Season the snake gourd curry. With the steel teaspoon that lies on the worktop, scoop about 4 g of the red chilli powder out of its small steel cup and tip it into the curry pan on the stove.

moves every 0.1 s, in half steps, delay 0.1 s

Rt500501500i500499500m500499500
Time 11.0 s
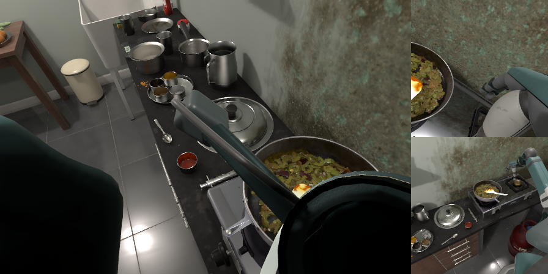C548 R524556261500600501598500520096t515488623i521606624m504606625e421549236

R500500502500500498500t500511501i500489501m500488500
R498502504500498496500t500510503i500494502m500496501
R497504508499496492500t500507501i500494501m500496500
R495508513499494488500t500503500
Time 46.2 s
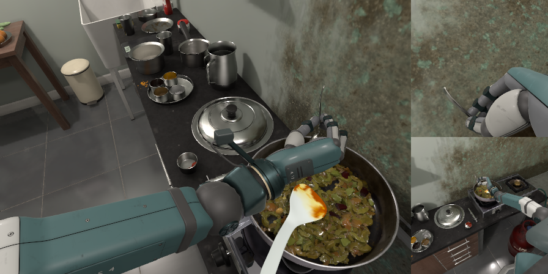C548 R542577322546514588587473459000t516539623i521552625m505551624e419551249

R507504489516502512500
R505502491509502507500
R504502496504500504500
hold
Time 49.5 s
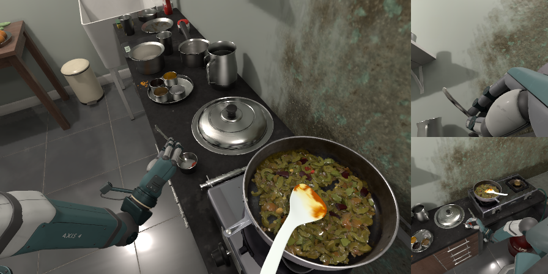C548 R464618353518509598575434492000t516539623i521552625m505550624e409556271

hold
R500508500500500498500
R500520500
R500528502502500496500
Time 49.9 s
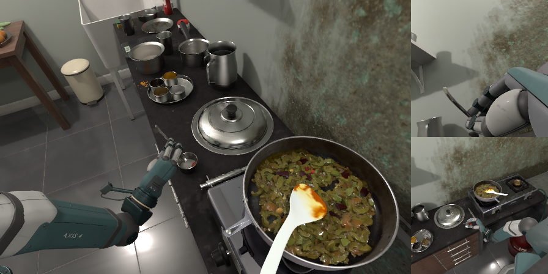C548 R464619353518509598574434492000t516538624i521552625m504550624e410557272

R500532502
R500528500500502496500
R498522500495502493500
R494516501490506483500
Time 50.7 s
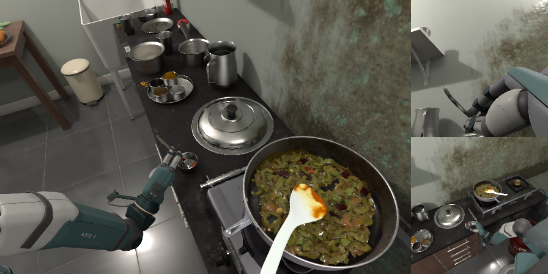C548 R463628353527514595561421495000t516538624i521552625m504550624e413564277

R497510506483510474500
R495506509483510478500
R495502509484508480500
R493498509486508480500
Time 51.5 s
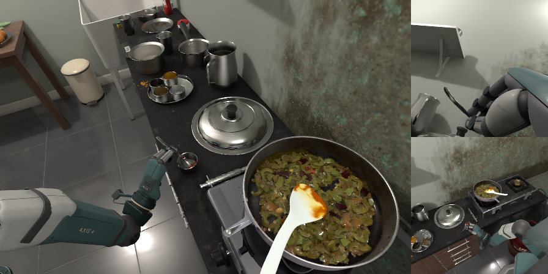C548 R461630356546525585530405511000t516538624i521552625m504550623e411563278

R494486515484506482500
R493486511488504485500
R495490507491502489500
R496496504
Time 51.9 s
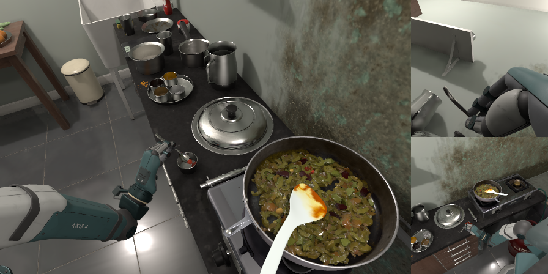C548 R461628359552527581520404519000t516538624i521552625m505550624e409561277

hold
R500500500500500500500
hold
hold
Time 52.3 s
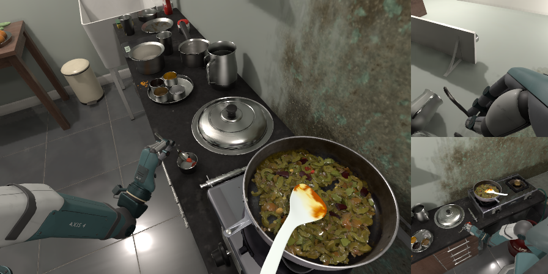C548 R460627359553528580518404521000t516538624i521552625m505550624e408561277

R498496500498500498500
R498490502494502497500
R506478503489504495500
R516466500487506493500
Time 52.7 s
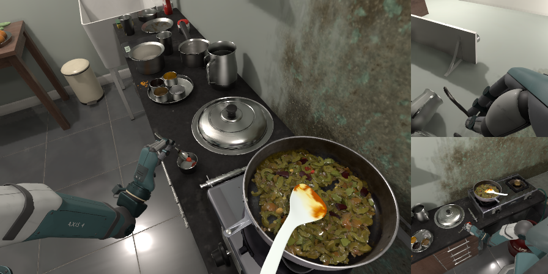C548 R460627359554529579517404523000t516538624i521552625m505550624e408559276

R530446495489508493500
R543432489491510493500
R554422484493512495500
R562416483496512496500
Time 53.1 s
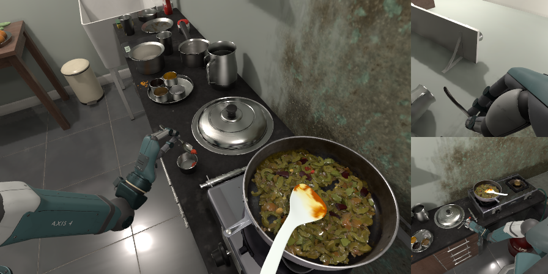C548 R466616358560532573514406530000t516538624i521552625m505550624e405553269

R566412480496512498500
R566412480496512498500
R566418478498512498500
R568426476500512498500
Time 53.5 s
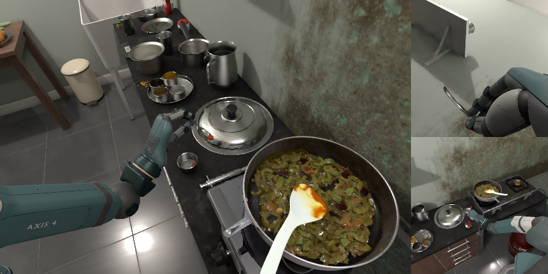C548 R480598355567533566515406532000t516538624i521552625m505550624e402546260

R574440475500512502500
R581454472503512506500
R587472468507510509500
R591486465510510513500
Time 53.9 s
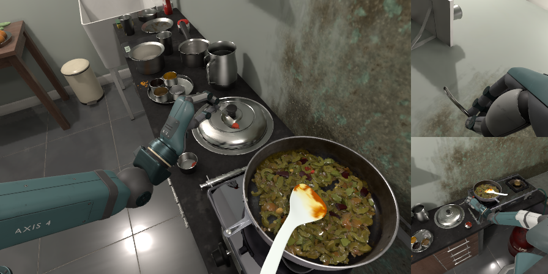C548 R498584349572534560520407529000t516538624i521552625m505550624e404545255

R593492465510510513500
R593492465510510513500
R590494463512510513500
R586494464514508513500
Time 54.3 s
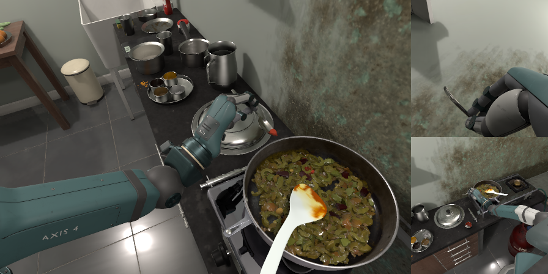C548 R518582342573537558531407521000t516538624i521552625m505550624e412549255

R573492467516506514500
R555492471516504516500
R537490476520500520500
R522488479525498521500
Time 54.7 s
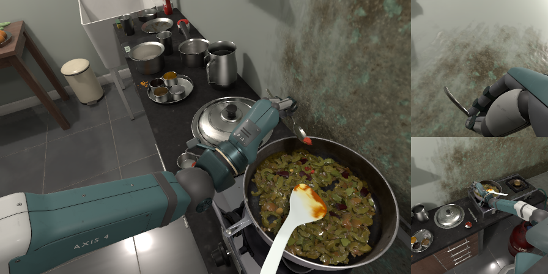C548 R530581337571539559541409511000t516538624i521552625m505550624e417551255

R514488482527496523500
R510488485527496523500
R510488485527496523500
R510490483527498521500
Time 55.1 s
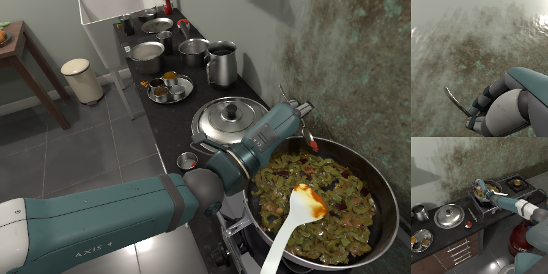C548 R534579334563538568556417495000t516538624i521552625m505550624e417551253

R510492483527498521500
R512494482527498523500
R514494482529498523500
R514496480529498523500
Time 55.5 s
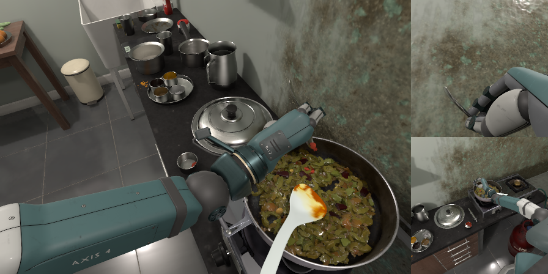C548 R536577330554532578570432479000t516538624i521552625m505550624e418551252

R514498480527500521500
R514498480527500521500
R514502480529500521500
R516504480529500523500
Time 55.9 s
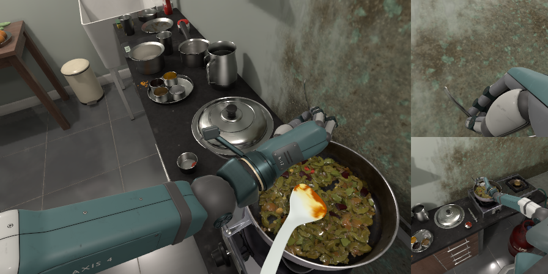C548 R538576327550525583579447469000t516538624i521552625m505550624e418551251

R516504478529500521500
R514504478529502521500
R512506481526502519500
R510506485522502516500
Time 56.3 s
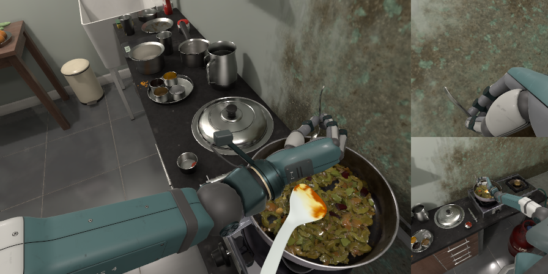C548 R541577323546514587586468460000t516538624i521552625m505550624e419551250

R509504487515502510500
R505502491509502507500
R502502496504500504500
hold
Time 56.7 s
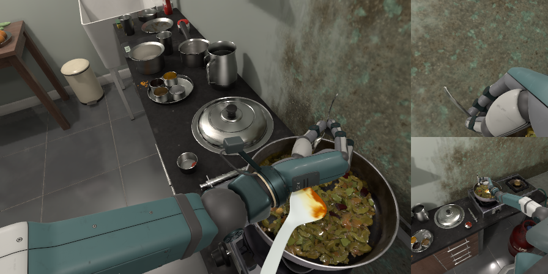C548 R543578321546508589588481456000t516538624i521552625m505550624e420552249

hold
Rt501514495i499493497m499495498
R498498500
R491496505498498498500
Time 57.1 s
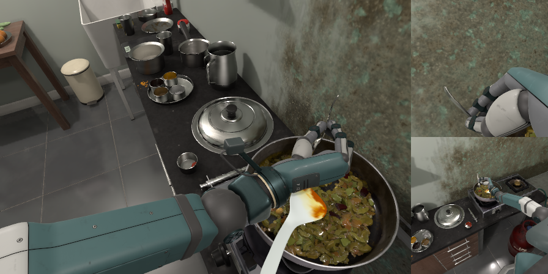C548 R543578320546507589588482456000t516539624i521552625m504550624e420552249

R479496512496498498500
R458492523491494495500
R439490533487492493500
R424486543485490492500
